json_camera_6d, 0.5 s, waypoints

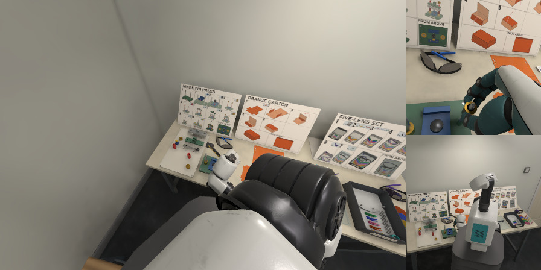R 114 134 725, -20 41 89, 75 -52 41, 12, tips 16 31 124, 24 58 125, 6 59 125, -10 43 56, -22 42 51. Base. Head -41 51. Camera 763, 0 -63 -78
{"arm": {"position": [0.114, 0.134, 0.725], "rotation": [-0.626, -0.751, 0.209, 0.754, -0.515, 0.407], "gripper": 0.012, "thumb": [0.016, 0.031, 0.124], "index": [0.024, 0.058, 0.125], "middle": [0.006, 0.059, 0.125], "ring": [-0.010, 0.043, 0.056], "little": [-0.022, 0.042, 0.051]}, "base": [0.000, 0.000, 0.000], "head": [-0.723, 0.888]}

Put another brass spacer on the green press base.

{"arm": {"position": [0.113, 0.169, 0.769], "rotation": [-0.619, -0.759, 0.201, 0.758, -0.510, 0.405], "gripper": 0.000, "thumb": [0.017, 0.045, 0.120], "index": [0.023, 0.052, 0.123], "middle": [0.006, 0.051, 0.122], "ring": [-0.010, 0.043, 0.056], "little": [-0.021, 0.042, 0.051]}, "base": [0.000, 0.000, 0.000], "head": [-0.722, 0.888]}
